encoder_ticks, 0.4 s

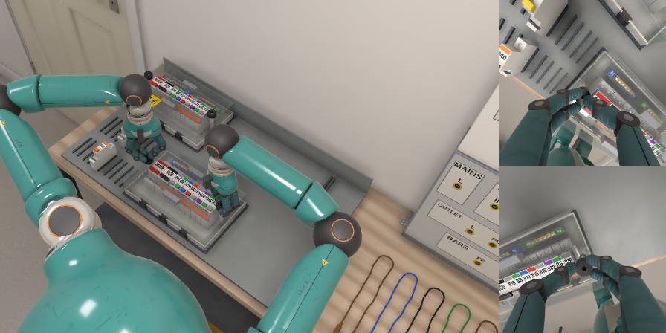R joints 129 27 -67 95 102 -99 -157, 397 93 122, 0 -1 -100, -27 -96 1, 15, tips 0 -17 145, 12 13 147, -12 18 146. L joints 131 110 -86 128 -70 92 0, 379 341 114, 0 0 -100, 68 -73 0, 1, tips 0 9 145, 12 -9 146, -12 -9 146. Torso joints 354. Base. Camera -75 -328 1126, 48 35 -80, 65 -76 6
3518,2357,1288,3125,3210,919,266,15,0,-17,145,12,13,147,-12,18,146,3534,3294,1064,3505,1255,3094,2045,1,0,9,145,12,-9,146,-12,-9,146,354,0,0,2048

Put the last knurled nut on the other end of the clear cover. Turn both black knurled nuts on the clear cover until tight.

3516,2356,1286,3122,3207,922,264,1,0,-5,141,12,4,144,-12,10,143,3482,3293,1100,3507,1247,3084,1424,19,0,19,148,12,-19,149,-12,-14,148,353,0,0,2048
